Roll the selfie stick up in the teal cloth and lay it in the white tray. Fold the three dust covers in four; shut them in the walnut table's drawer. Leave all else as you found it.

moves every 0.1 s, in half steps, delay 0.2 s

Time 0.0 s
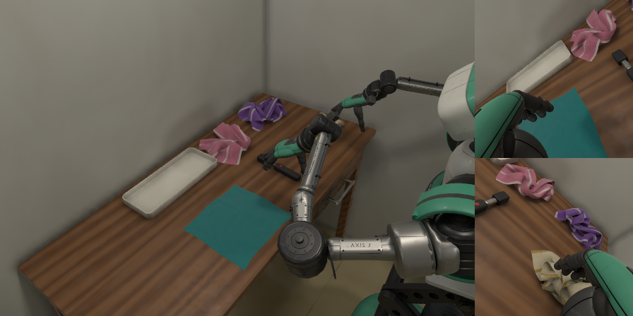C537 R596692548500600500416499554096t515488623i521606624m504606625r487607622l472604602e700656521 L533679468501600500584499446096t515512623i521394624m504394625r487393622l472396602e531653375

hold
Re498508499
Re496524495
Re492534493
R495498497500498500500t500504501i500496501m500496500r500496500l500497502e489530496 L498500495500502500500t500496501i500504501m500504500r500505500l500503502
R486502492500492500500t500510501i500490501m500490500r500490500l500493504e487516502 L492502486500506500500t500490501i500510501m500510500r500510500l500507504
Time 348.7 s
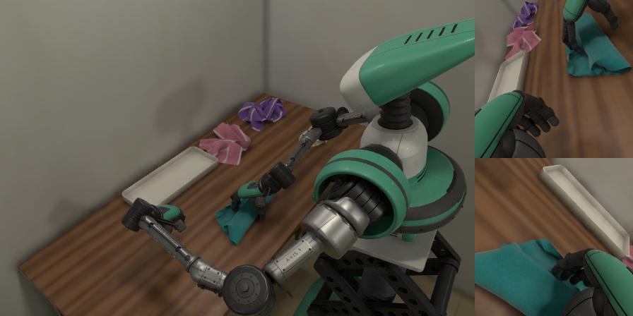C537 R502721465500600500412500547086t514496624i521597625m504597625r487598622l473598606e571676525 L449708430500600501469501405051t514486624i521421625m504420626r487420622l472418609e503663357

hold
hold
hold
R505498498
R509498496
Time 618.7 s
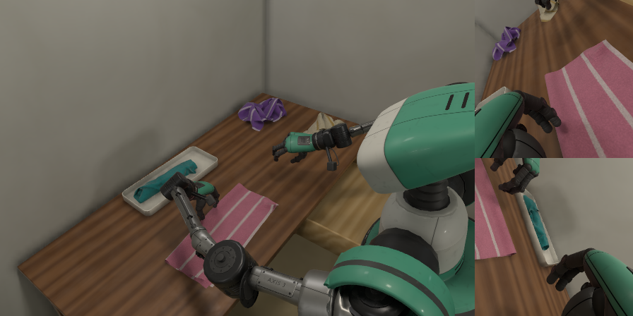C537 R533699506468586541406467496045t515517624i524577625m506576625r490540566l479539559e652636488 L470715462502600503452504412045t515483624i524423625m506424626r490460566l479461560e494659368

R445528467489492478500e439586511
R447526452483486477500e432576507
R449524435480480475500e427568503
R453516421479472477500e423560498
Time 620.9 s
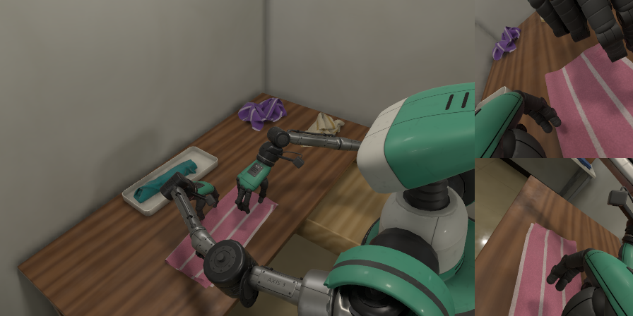C537 R506701455495600495426493434045t515517624i524577625m506576625r490540566l479539559e604675487 L470715462502600503452504412045t515483624i524423625m506424626r490460566l479461560e494659368

R480528475503484499500 L500510500500502500500
R478532474501482498500 L500510500500504500500
R478532474501484498500 L500510500500504500500
R481532476503486499500 L500510500
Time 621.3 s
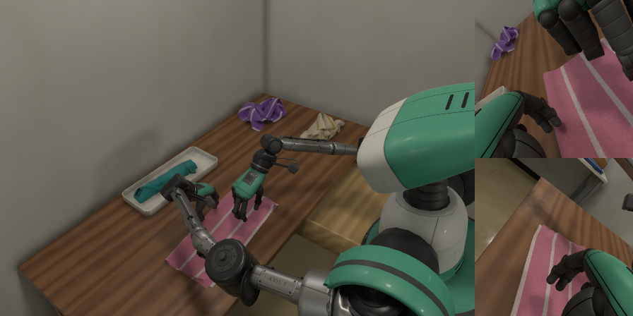C537 R502707451496600496432495427045t515517624i524577625m506576625r490540566l479539559e599677485 L470717462502600503451504413045t515483624i524423625m506424626r490460566l479461560e495660369

R486532480503490499500 L500510500500502500500
R490530485500494500500 L500508500
R492526489500496500500 L499506502500502500500
R495524493 L499504502
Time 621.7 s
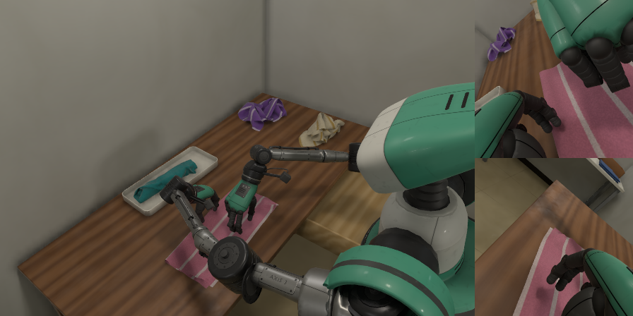C537 R498715446498600497441497420045t515517624i524577625m506576625r490540566l479539559e592680481 L470720462502600503449504414045t515483624i524423625m506424626r490460566l479461560e497660372

R497518494 L500502500
R497510496
hold
R500500500500498500500
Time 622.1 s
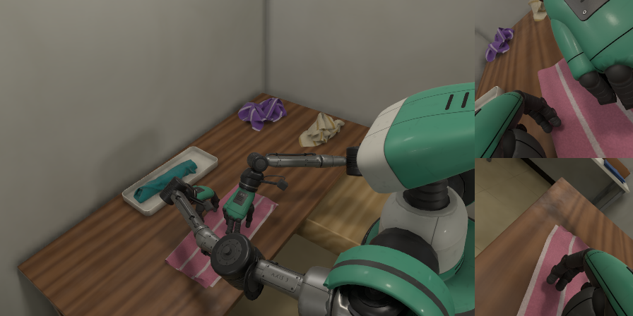C537 R497719444498600497442497419045t515517624i524577625m506576625r490540566l479539559e591681479 L469721462502600503448504414045t515483624i524423625m506424626r490460566l479461560e497660373

hold
hold
R500502500 L500502500
R500506500 L500506500
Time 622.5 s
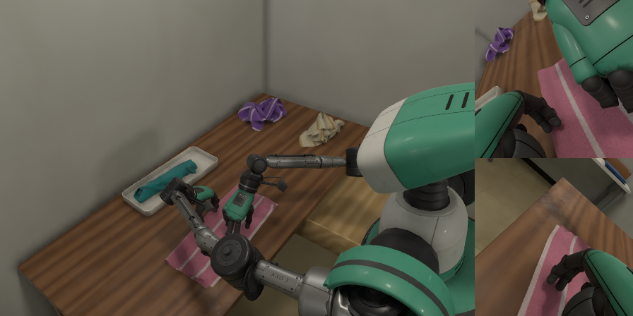C537 R497720444498600497442497418045t515517624i524577625m506576625r490540566l479539559e590681479 L469721462502600503449504414045t515483624i524423625m506424626r490460566l479461560e497660373

R500510500 L501512498500502500500
R500510500 L501514498
R500510500 L501512498
R500508500 L501508498
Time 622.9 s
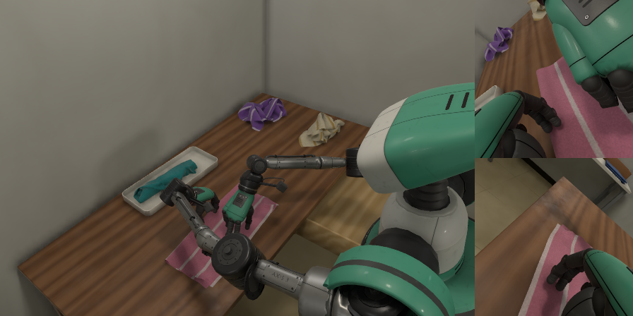C537 R497721444498600497442497418045t515517624i524577625m506576625r490540566l479539559e590681479 L469722462502600503448504415045t515483624i524423625m506424626r490460566l479461560e498660374

L500504500
R498500499 L500502500
hold
hold
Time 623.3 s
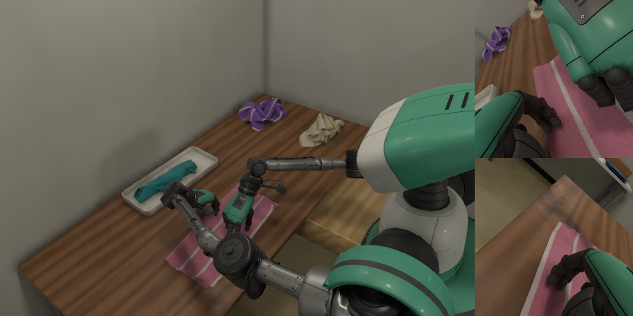C537 R496723444498600497442497418045t515517624i524577625m506576625r490540566l479539559e591682478 L470724461502600503448504415045t515483624i524423625m506424626r490460566l479461560e499661374

hold
R501500498 L500500500
R501504498 L500502500
R500506500 L500504500
R500506500 L500506500
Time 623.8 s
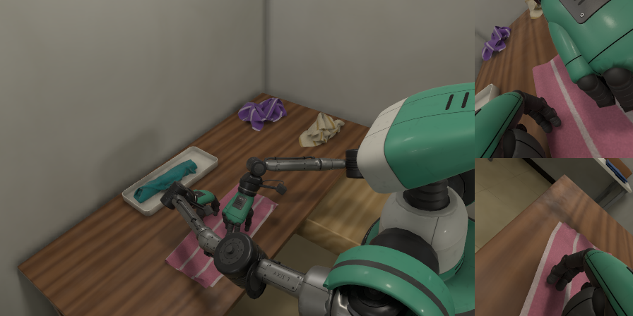C537 R496723444498600497442497418045t515517624i524577625m506576625r490540566l479539559e590682478 L470725462502600503448504415045t515483624i524423625m506423626r490460566l479461560e499661374

R501506498 L500506500
R503508499 L500506500
R500510500 L500508500
R500508500t500500501 Lt500499500
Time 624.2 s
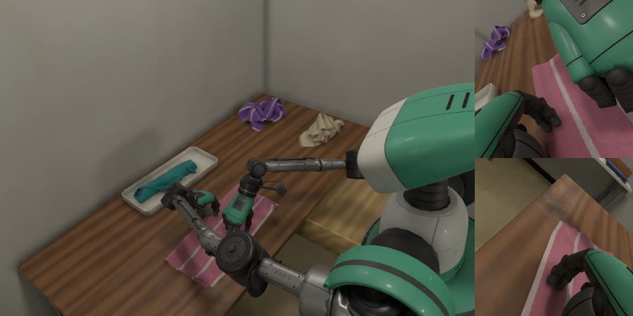C537 R496724444498600497442497418045t515517624i524577625m506576625r490540566l479539559e590682478 L470725462502600503448504415046t515484624i524423625m506424626r490460566l479461560e500661375

hold
hold
hold
L500506500
hold
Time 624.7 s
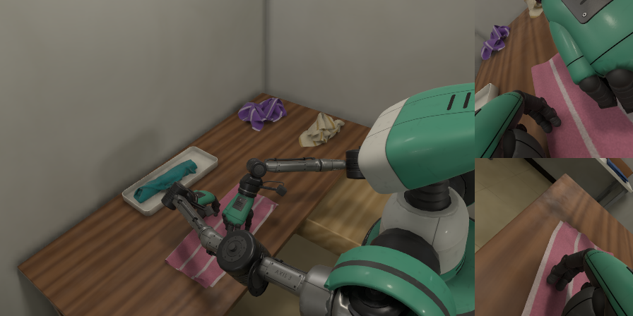C537 R496724444498600498442497418045t515517625i524577625m506576625r490540566l479539559e590682478 L470726462502600503448503415046t515484624i524423625m506424626r490460566l479461560e500661376

Lt501498500
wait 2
Rt500505500i500496500m500496500 Lt500494500i500505500m500505500
Lt500495500
R500506500i500495500m500496500 Lt500495500i500505500m500505500
R500506500t500505499i500496500m500496500 Lt501495500i500505500m500506500
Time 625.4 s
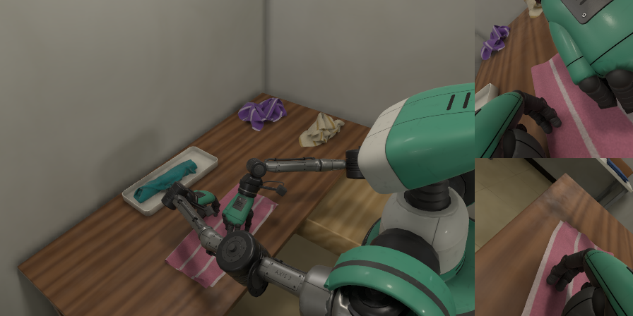C537 R496724444498600498442497418043t515517625i524575625m506575625r490540566l479539559e590682478 L470725462502600503448503415042t515482624i524426625m506426626r490460566l479461560e500661376

Rt500505499i500496500m500496500 L498508499i500505500m500505500
Rt500505500i500496500m500496500 Li500505500m500506500
R500506500i500496500m500496500 Lt500495500i500505500m500506500
R500508500t500504500i500496500m500496500 Lt500495500i500505500m500506500
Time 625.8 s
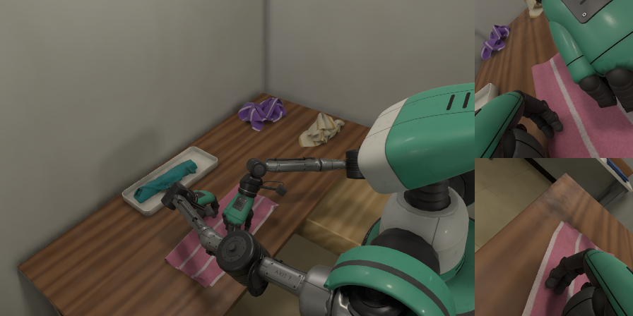C537 R496724444498600498442497418034t515521624i524570625m506569625r490540566l479539559e590682478 L469725462502600503448503415032t515480624i524432625m506433626r490460566l479461560e500661376

Rt500505500i500496500m500496500 L502506501t500494500i500505500m500506500
Rt500506500i500496500m500496500 Lt500494500i500505500m500506500
Ri500496500m500496500 Lt501494500i500506500m500506500
R500506500t500506500i500496500m500496500 L498508499t501494500i500506500m500506500
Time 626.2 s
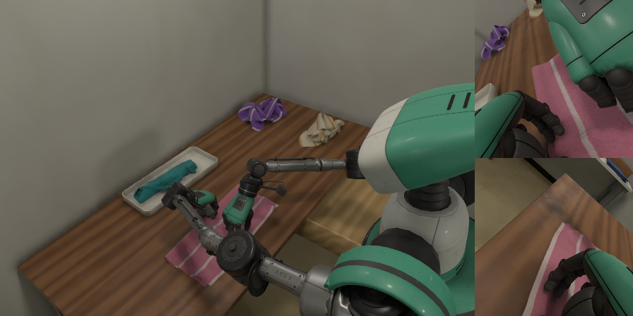C537 R496724444498600498442497418027t515523625i524565625m506565625r490540566l479539559e590682478 L470725462502600503448503415022t514476625i524438626m506440626r490460566l479461560e500661376

Rt500507499i500496500m500496500 Lt501493500i500506500m500506500
R498508499i500496500m500496500 Lt500493500i500506500m500506500
Rt501506500i500495500m500495500 Lt500492499i500506499m500507499
Ri500495500m500495500 Lt500492499i500507499m500506499
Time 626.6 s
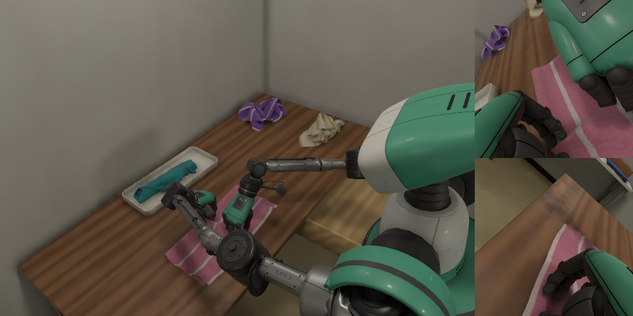C537 R496724444498600498442497418017t514528624i524560625m506560625r490540566l479539559e590682478 L470725462502600503448503415010t515471625i524445626m506447626r490460566l479461560e500661376

Rt500505500i500495500m500495500 Lt500492499
Rt500507500i499495500m500495500 L501506498t500496499i499500500
Rt500507500i499495500m500495500 Lt501485496i498505498m499508496r500500498l500500499
Rt500507500i500494500m500495500 L500508500t503475491i497510496m498513493r500500497l500500497
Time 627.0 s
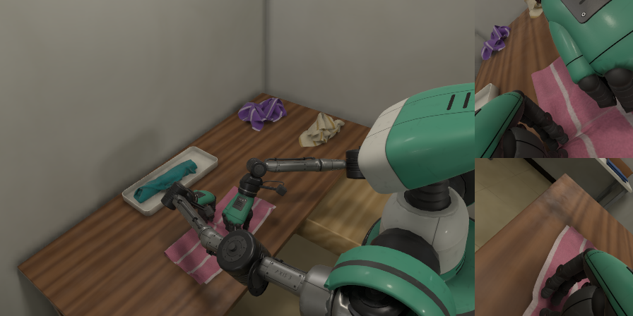C537 R496724444498600498442497418008t515531625i524554625m506554625r490540566l479539559e590682478 L470725462502600503448503415001t515467625i524451625m507451626r490460566l479461560e500661376

Rt501508499i500494499m500495500 Lt504468487i496514494m497516491
Rt501508499 Lr500500497l501500497
Lt505468486r500500497l501499497
Rt501513496i498495498m499495497r500500499l500500499 Li498513494
